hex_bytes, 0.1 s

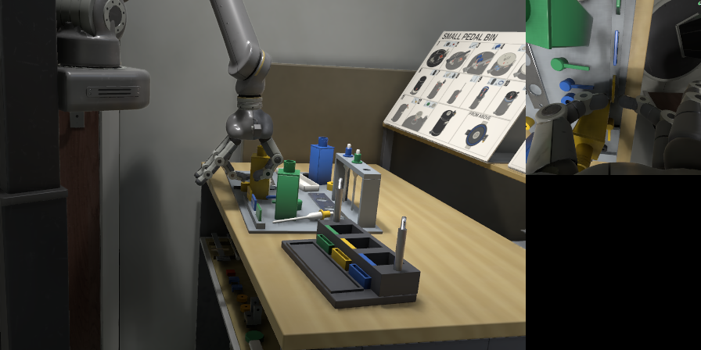R -11 344 1335, 6 100 1, -99 6 -16, 15, tips 0 -20 158, 30 122 159, 0 18 160, -30 122 159. Base. Camera 1234, 2 24 97, 100 -6 0

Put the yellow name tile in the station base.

808808840800800800E60800800800800800800800800800800800800800800800
